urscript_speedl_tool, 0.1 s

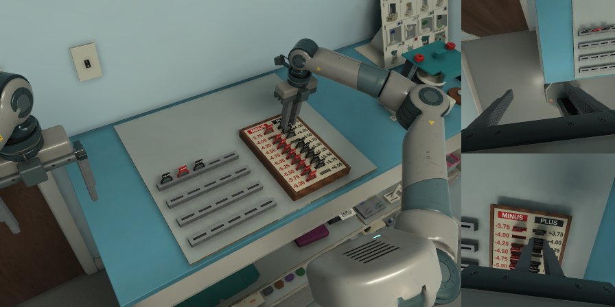R 233 837 905, 0 100 0, 86 0 51, 23. L -292 590 384, 0 100 0, 85 0 53, 128. Base. Camera 917, 4 74 67, 100 -5 0

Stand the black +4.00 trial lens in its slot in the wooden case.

speedl(in_tool([-0.003, 0.001, 0.015, 0.00, 0.00, 0.00]), a=5) # right
rq_move(255) # right
speedl(in_tool([0.000, 0.000, 0.000, 0.00, 0.00, 0.00]), a=5) # left
rq_move(0) # left
set_base([0.000, 0.000, 0.00])
